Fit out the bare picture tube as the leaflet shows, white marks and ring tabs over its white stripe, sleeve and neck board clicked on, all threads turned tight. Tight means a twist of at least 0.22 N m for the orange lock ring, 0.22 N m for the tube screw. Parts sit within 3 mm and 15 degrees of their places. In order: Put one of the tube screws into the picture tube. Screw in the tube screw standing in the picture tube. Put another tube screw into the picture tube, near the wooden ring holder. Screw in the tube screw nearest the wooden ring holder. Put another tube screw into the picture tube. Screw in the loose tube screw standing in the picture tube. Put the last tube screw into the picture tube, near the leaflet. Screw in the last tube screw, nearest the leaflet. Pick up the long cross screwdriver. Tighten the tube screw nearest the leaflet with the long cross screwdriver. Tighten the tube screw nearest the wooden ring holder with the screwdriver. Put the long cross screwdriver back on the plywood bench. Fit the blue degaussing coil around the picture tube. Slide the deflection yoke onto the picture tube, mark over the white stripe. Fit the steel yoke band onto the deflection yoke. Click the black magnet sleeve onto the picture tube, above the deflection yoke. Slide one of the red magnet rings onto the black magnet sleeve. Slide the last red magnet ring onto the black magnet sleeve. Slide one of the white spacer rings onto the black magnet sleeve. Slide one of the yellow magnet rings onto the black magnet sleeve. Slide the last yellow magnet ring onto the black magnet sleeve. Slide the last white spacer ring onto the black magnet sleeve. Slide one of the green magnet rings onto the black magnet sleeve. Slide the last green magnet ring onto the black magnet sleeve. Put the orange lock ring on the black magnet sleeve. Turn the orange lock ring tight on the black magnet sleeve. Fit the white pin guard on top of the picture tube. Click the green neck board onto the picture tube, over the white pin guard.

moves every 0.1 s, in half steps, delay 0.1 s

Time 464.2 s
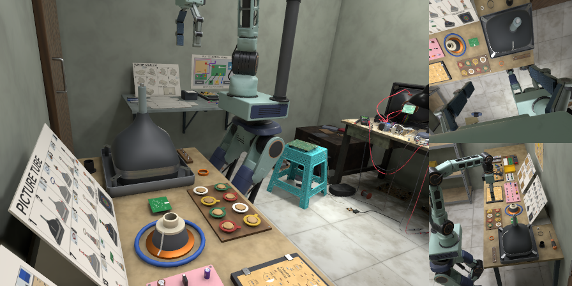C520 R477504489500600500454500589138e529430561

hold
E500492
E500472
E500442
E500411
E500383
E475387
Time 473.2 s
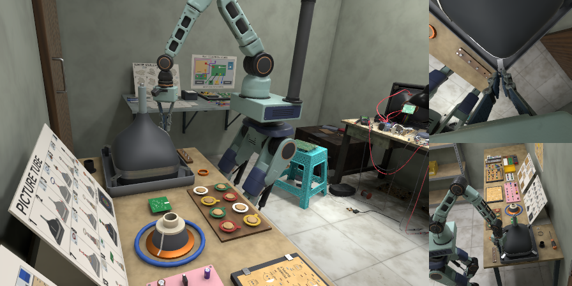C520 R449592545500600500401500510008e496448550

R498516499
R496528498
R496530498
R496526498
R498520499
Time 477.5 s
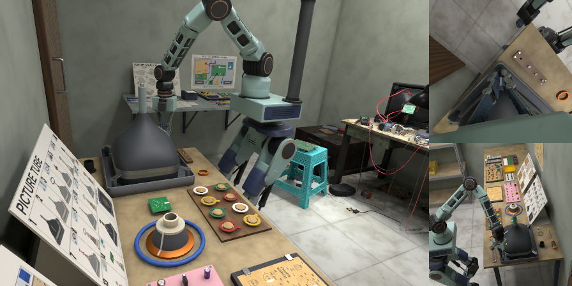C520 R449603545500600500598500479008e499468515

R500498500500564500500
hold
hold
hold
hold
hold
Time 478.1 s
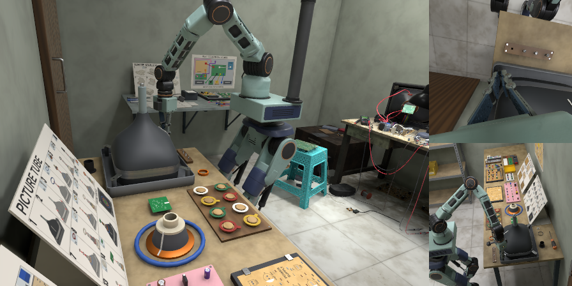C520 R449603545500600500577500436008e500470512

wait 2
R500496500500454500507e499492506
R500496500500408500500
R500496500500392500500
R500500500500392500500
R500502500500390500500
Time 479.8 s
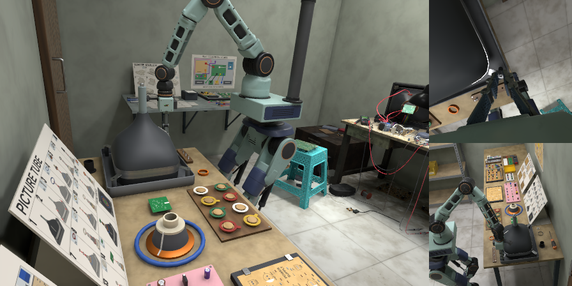C520 R449603545500600500462500593015e492457538

R500500500500390500500e493494532
R500500500500392500500
R500500500500392500500
R500500500498392499500
R500500500498392499500
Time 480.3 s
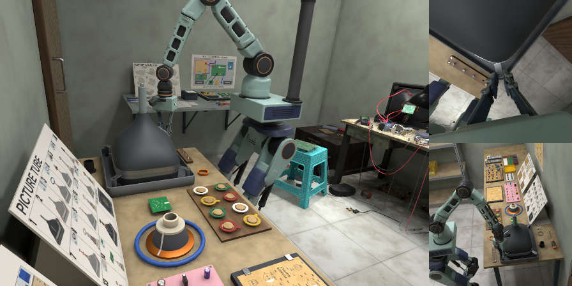C520 R449603545500600500401500513015e490455548

R500500500500392500500
R500500500500394500500
R500500500500390500500e493500532
R499500502500408500491
R502500501500484500500
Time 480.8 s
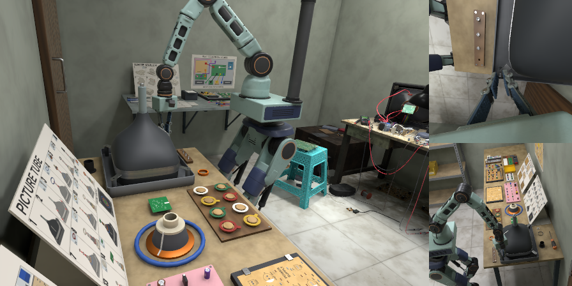C520 R448603545500600501439500421015e487455558

R500500500500568500500
R501500498500604500500
R501500498500610500500
R501500498500610500500e510500458
R501500498500610500500
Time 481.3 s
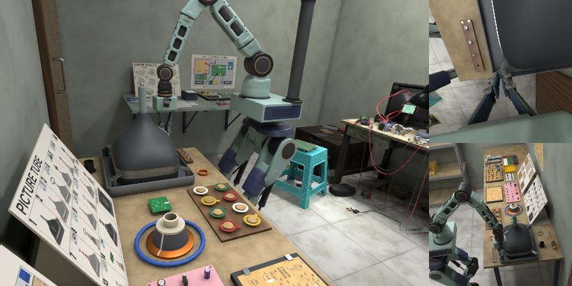C520 R449603545500600500409500459008e488455554

R499500497500608500500
R499500497502608501500
R499500497502608501500
R499500497500610500500
R499500497500608500500e511510456
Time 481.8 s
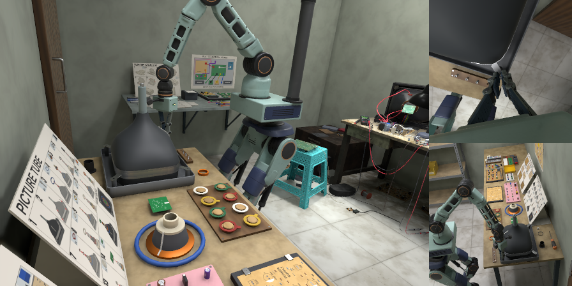C520 R449603545500600500419500559008e491455543

R499500497500610500500
R498500499500608500500
R496500498500608500500
R498500499502610501500
R498500499502608501500e516520452
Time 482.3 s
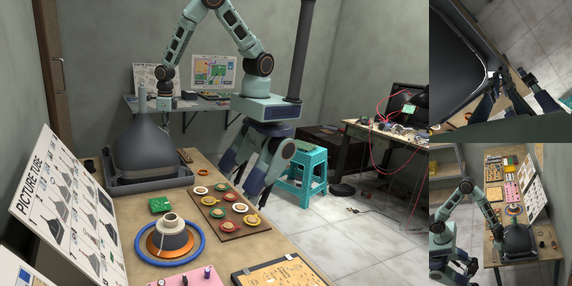C520 R449603545500600500511500599008e494458533

R498500499500608500500
R498500499500608500500
R498500499502610501500
R497500501502608501500e515526456
R497500501502608501500
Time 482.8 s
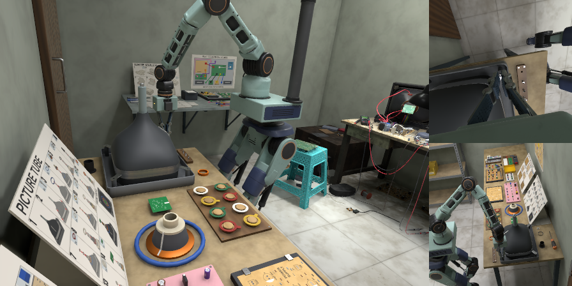C520 R449603545500600500591500540008e497463521

R499500502502610501500
R500500500502610501500
R500500500500600500500
R500500500500562500500e506518479
R500500500500522500500
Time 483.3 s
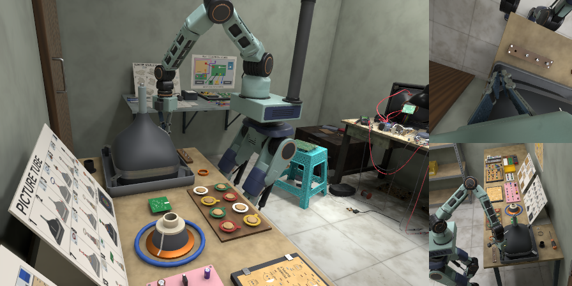C520 R449603545500600500582500443008e500470512

hold
hold
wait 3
R500502500
hold
hold
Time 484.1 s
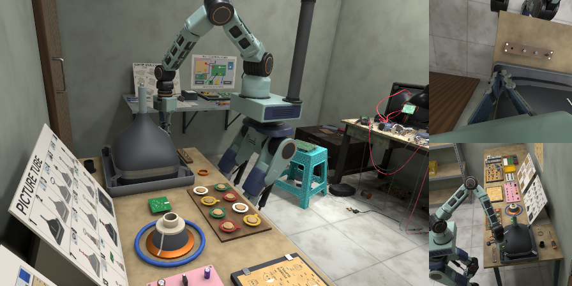C520 R449603545500600500577500436008e501471510

R500502500500454500507
R500502500500406500500
R500502500500392500500
R500500500500390500500
R502498501500390500500e491478531
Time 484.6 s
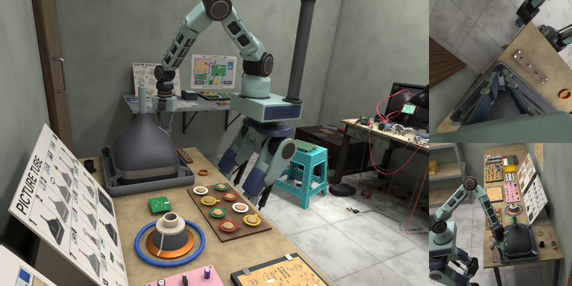C520 R449603545500600500600500496015e499467515

R500500500500390500500
R500500500500392500500
R500500500500392500500
R502500501498390499500
R500500500498390499500
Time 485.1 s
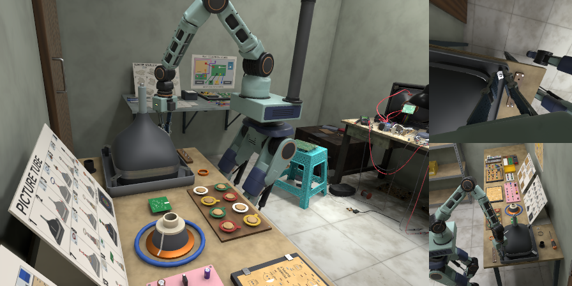C520 R449603545500600500553500585015e496461525

R500500500500392500500e489486535
R500500500500392500500
R500498500500392500500
R499498502500390500500
R500500500498392499500
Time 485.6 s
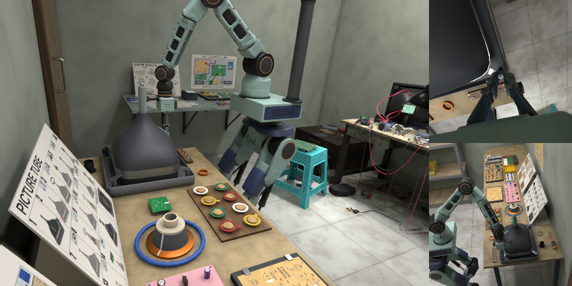C520 R449603545500600500453499588015e492457537

R500500500498392499500
R500500500500392500500e493496532
R500500500500392500500
R500500500500390500500
R499500502500390500500
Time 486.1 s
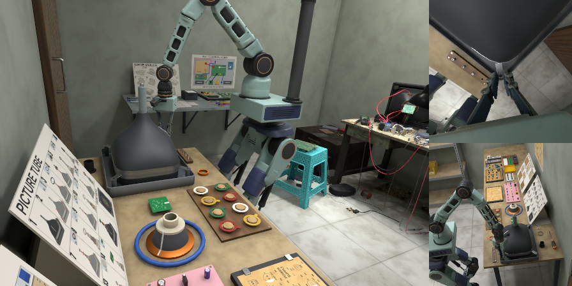C520 R449603545500600500400500504015e490455547

R500500500500392500500
R500500500498392499500
R500500500498392499500e492500534
R500500500500406500492
R501500498500484500500
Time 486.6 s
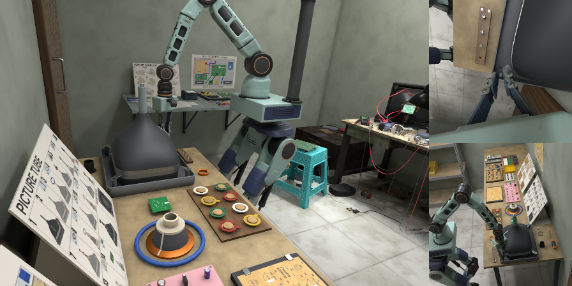C520 R448603545500600500446500416015e487455558

R502500501500568500500
R500500500500604500500
R500500500500612500500
R500500500500610500497
R501500498502610501500
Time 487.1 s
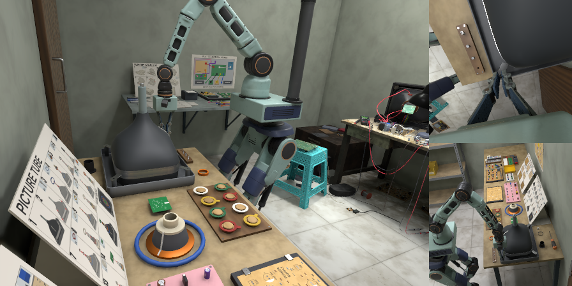C520 R449603545500600500405500469008e488455554

R501500498503610499500
R499500497500608500500e510506454
R498500499500608500500
R499500497500608500500
R499500497502608501500
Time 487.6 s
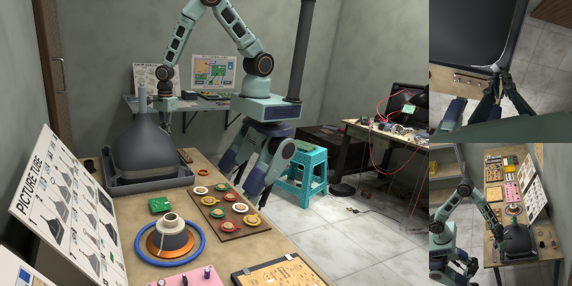C520 R449603545500600500426500567008e491456543

R499500497502608501500
R498500499500608500500
R498500499500610500500
R498500499500608500500e515518454
R498500499500608500500
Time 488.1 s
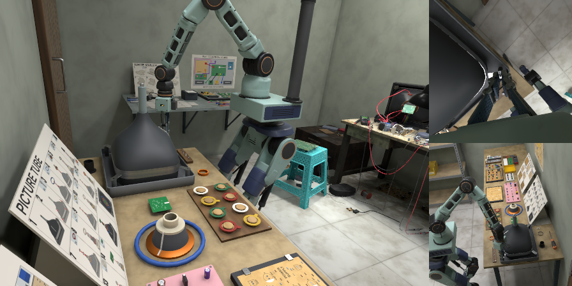C520 R449603545500600500521500598008e494459532

R498500499502608501500
R498500499502608501500
R498500499500610500500
R498500499500610500500
R500500500502608501500e515528458
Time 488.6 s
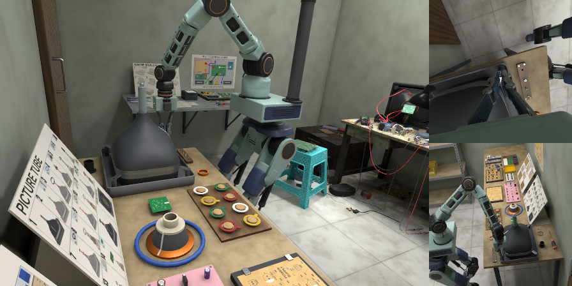C520 R449603545500600500595500530007e497464521

R500500500502608501500
R500500500500608500500
R500500500500602500500
R500500500501562498500e508520475
R500500500501520498500
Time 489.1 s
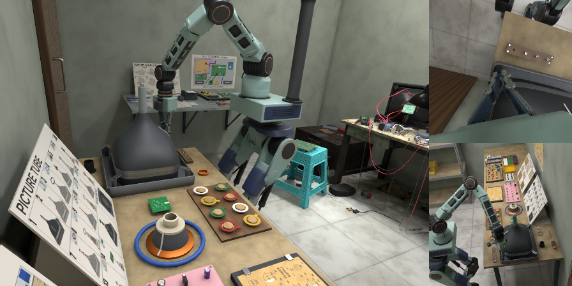C520 R449603545500600500579500439007e500470511

hold
hold
R500500500500454500507
R500500500499406502500
R500500500499390502500
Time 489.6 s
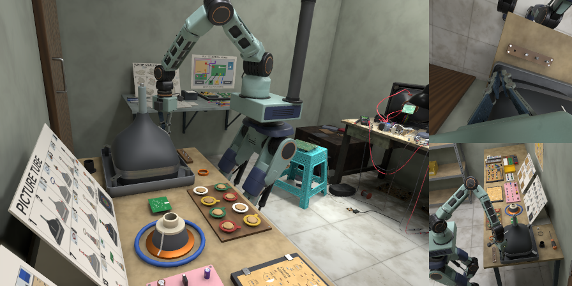C520 R449603545500600500590500456010e500471511

R502502501500392500500
R500500500500392500500e489480530
R500498500500390500500
R500500500500390500500
R500500500500392500500
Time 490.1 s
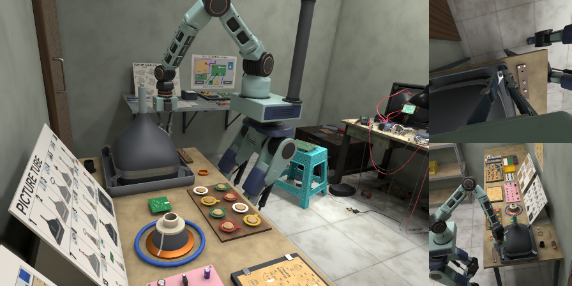C520 R449603545500600500583500556015e497464520

R500500500500392500500
R500498500498390499500
R500498500498390499500e487486538
R499500502500390500500
R500500500500392500500
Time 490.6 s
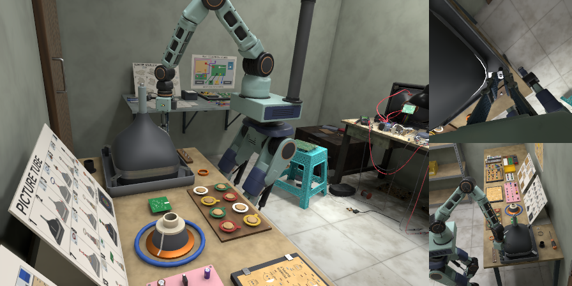C520 R449603545500600500493500600015e494459532

R500500500500392500500
R500500500500392500500
R500500500500390500500
R499500502498392499500
R502500501498392499500
